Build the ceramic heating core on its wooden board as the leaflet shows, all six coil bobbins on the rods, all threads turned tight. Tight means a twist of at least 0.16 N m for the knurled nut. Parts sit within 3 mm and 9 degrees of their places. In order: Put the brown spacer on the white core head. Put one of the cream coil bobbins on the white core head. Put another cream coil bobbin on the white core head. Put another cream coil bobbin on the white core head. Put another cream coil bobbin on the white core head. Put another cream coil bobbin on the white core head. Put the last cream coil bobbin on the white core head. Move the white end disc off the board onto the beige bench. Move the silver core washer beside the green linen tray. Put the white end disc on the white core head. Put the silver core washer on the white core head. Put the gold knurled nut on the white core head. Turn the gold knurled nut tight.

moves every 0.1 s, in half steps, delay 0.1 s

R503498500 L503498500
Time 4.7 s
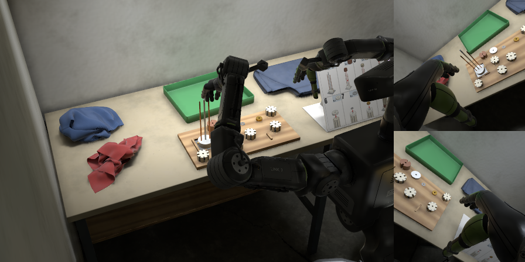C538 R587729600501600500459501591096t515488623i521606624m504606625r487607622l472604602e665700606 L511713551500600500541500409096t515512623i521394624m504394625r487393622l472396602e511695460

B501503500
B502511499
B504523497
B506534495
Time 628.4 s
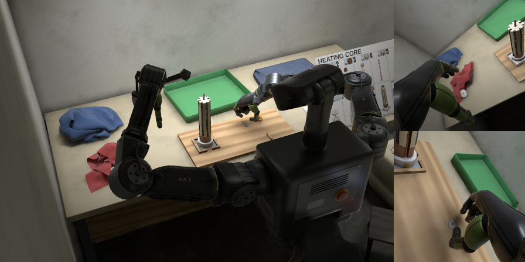C538 R538785627500600500417500555018t517523607i517570608m506543574r490540566l479539559e632729596 L456713543500600500537500407096t515512623i521394624m504394625r487393622l472396602e451694452

R501528498
R501518498
hold
R503502500
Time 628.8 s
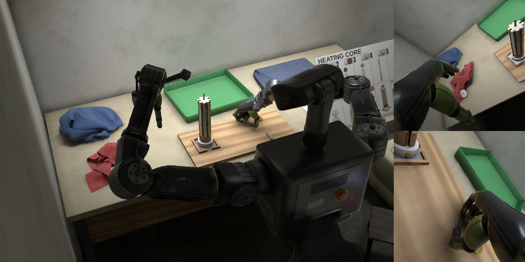C538 R538791627500600500417500555018t517523607i517570608m506543574r490540566l479539559e632732596 L456713544500600500537500407096t515512623i521394624m504394625r487393622l472396602e451694452

hold
hold
Rt500505499i500495500
hold
Rt500505500
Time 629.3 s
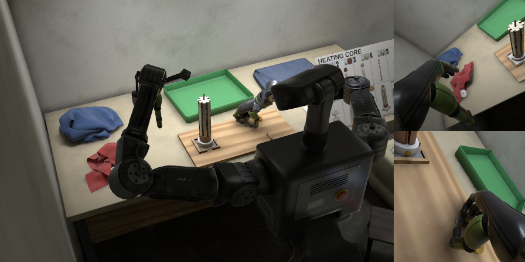C538 R538791627500600500417500555014t517527606i517567608m506543574r490540566l479539559e632732596 L456713544500600500537500407096t515512623i521394624m504394625r487393622l472396602e451694452

Ri500495500
Ri501495500
Rt500501500i501495500
Rt500503500i500495500
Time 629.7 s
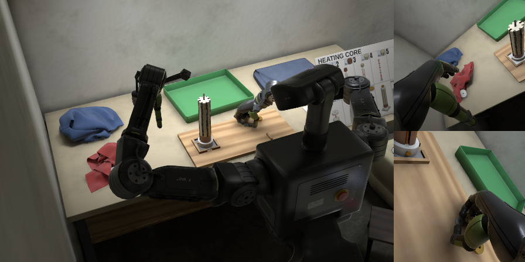C538 R538791627500600500417500555009t517529607i518562608m506543574r490540566l479539559e632732596 L456713544500600500537500407096t515512623i521394624m504394625r487393622l472396602e451694452

Rt500504500i500495500
Rt500504500i500495500
Rt500504500i501495500
Ri501495500
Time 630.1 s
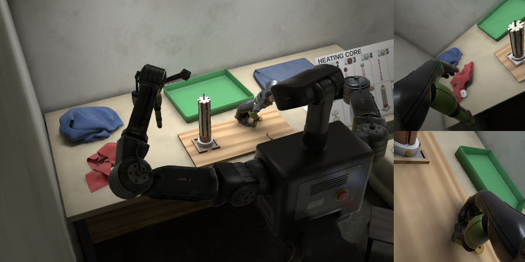C538 R538791627500600500417500555002t517533607i518557608m506543574r490540566l479539559e632732596 L456713544500600500537500407096t515512623i521394624m504394625r487393622l472396602e451694452

Rt500503500i501495500
Rt500503499
Rt500503499
Rt500504500
Rt500504500
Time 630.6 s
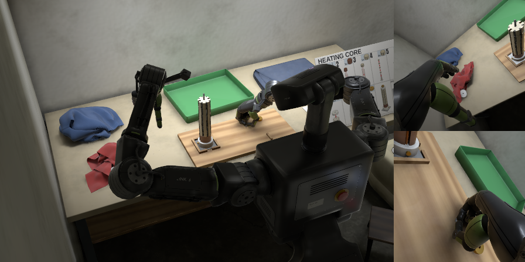C538 R538791627500600500417500555000t517537606i519552608m506543574r490540566l479539559e632732596 L456713544500600500537500407096t515512623i521394624m504394625r487393622l472396602e451694452

Rt500504500
Rt500501499i500498499
Rt500502498i500497498m500500498r500500498l500500499
R503496500l500500498
R503484500t501498500i500502499
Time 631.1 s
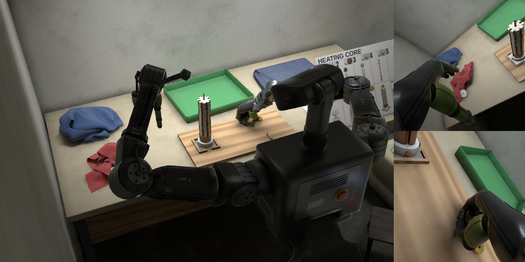C538 R538791627500600500417500555000t517540606i519551608m506543573r490541565l479539559e632732596 L456713544500600500537500407096t515512623i521394624m504394625r487393622l472396602e451694452

R503472500t500492500i498512500m500500501r500500501l501500500
R502464497t500486501i498516500l500500502
R502462497t499487500i498516500m500500502
R501462498t500491501e499478502
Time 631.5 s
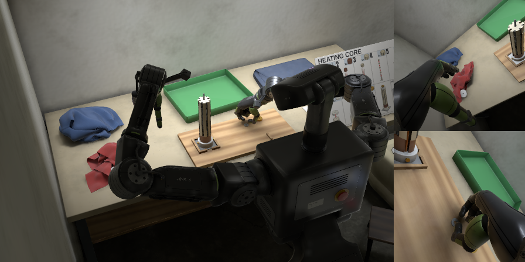C538 R538784627500600500417500555012t517528606i517566608m506543574r490540565l479539559e632729596 L456713543500600500537500407096t515512623i521394624m504394625r487393622l472396602e451694452

R503470500t500496500e497478500
R503480500r500500501
hold
hold
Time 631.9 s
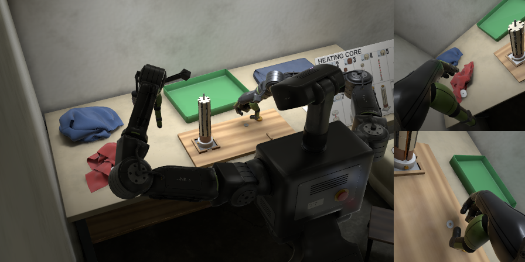C538 R538780627500600500417500555018t517524607i517570607m506543574r490540566l478539560e632726596 L456713544500600500537500407096t515512623i521394624m504394625r487393622l472396602e451694452

hold
R501516498
R501532498
R503540500
R503538500
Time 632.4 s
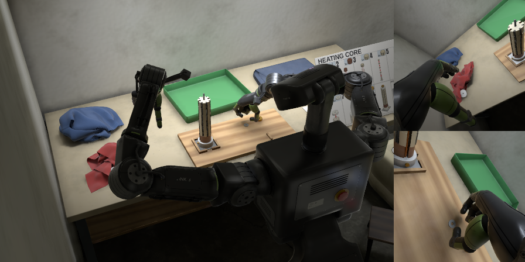C538 R538784627500600500417500555018t517524606i517570607m506543575r490540566l478539560e632728596 L456713543500600500537500407096t515512623i521394624m504394625r487393622l472396602e451694452

R503530500
R503518500
R503508500
hold
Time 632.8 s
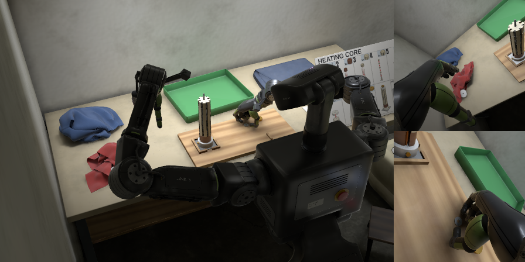C538 R538791627500600500417500555018t517524606i517570607m506543575r490540566l478539560e632732596 L456713544500600500537500407096t515512623i521394624m504394625r487393622l472396602e451694452

hold
hold
Rt500505500i500495500
hold
hold
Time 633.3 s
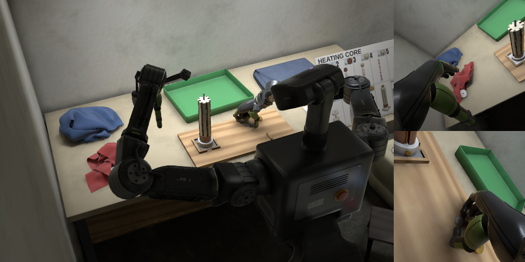C538 R538791627500600500417500555015t517526607i517568608m506543574r490540566l478539560e632732596 L456713544500600500537500407096t515512623i521394624m504394625r487393622l472396602e451694452

Ri500495500
hold
Rt500497500i501495500
Rt500496500i501495500
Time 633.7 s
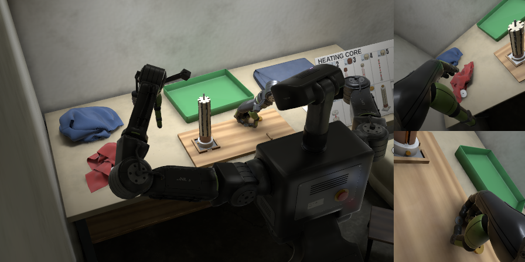C538 R538791627500600500417500555009t517529607i518562608m506543574r490540566l478539560e632732596 L456713544500600500537500407096t515512623i521394624m504394625r487393622l472396602e451694452

Ri501495500
Ri500495500
Ri500495500
Ri500495500
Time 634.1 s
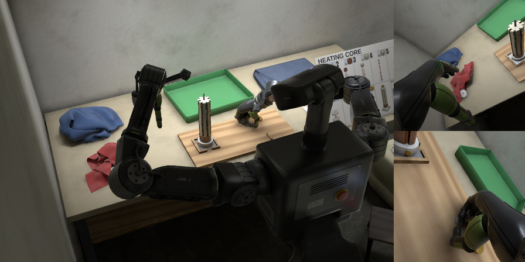C538 R538791627500600500417500555010t517525607i519557608m506543574r490540566l478539560e632732596 L456713544500600500537500407096t515512623i521394624m504394625r487393622l472396602e451694452

Ri501495500
Rt500502499i500499499r500500499
Rt500505499i500497498m500500497r500500497l501500498
R502498497t500506499i500498498l501500497
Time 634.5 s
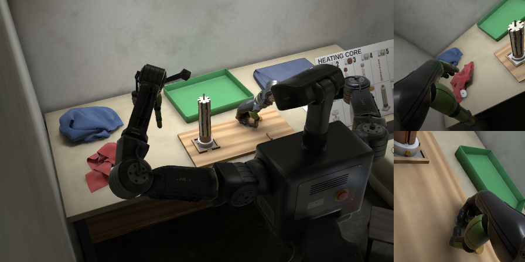C538 R538791627500600500417500555007t517526606i519553607m506543574r490540566l478539560e632732596 L456713544500600500537500407096t515512623i521394624m504394625r487393622l472396602e451694452

Rm500500497r500500497
Rt501504500i500499501m500500502r500500502l500500501
Rt501504501
Rt500504501
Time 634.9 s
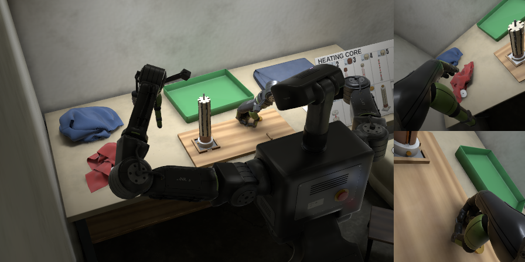C538 R538791627500600500417500555000t518533606i519551607m506543573r491540565l479539559e632732596 L456713544500600500537500407096t515512623i521394624m504394625r487393622l472396602e451694452

Rt500504500l500500501
Rt500505500
Rt500505500
Rt500505500
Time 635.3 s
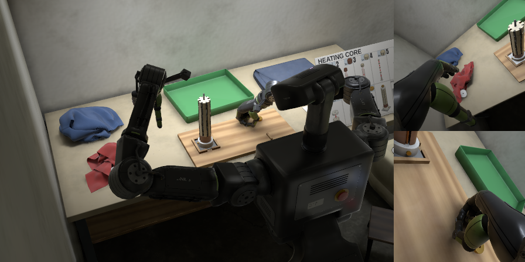C538 R538791627500600500417500555000t518538607i519551608m506543574r490540566l479539560e632732596 L456713544500600500537500407096t515512623i521394624m504394625r487393622l472396602e451694452

Rt500505500
Rt500502499i500498499
R503492500t500499499i500499499
R503480500t500493500i499507500
R503468500t499487500i498515500
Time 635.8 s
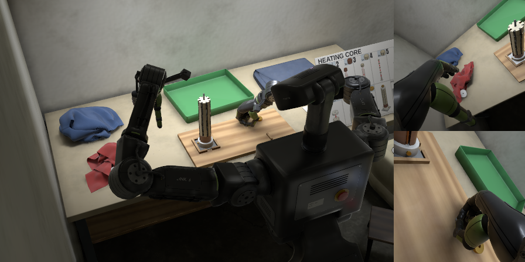C538 R538791627500600500417500555000t517540607i519552608m506543574r490540566l479539560e632732596 L456713544500600500537500407096t515512623i521394624m504394625r487393622l472396602e451694452

R501462498t500486501i498517500
R501460498i499512500
R503464500t500495500i499506500
R503474500t500498499
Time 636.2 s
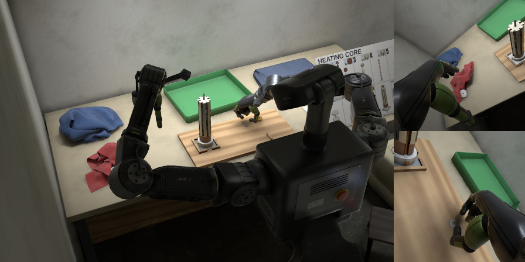C538 R538784627500600500417500555015t517526607i517568608m506543574r490540566l479539560e632729596 L456713543500600500537500407096t515512623i521394624m504394625r487393622l472396602e451694452

hold
hold
hold
R502514497e496500502
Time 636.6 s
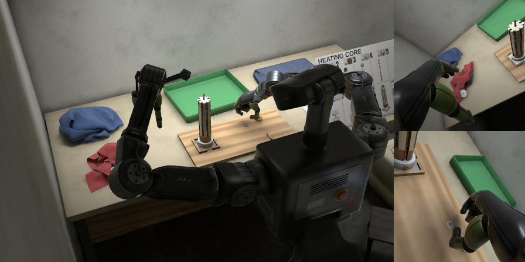C538 R538781627500600500417500555018t517524606i517570608m506543574r490540566l479539560e632727596 L456713544500600500537500407096t515512623i521394624m504394625r487393622l472396602e451694452

R502532497
R503538500
R503538500
R501528498
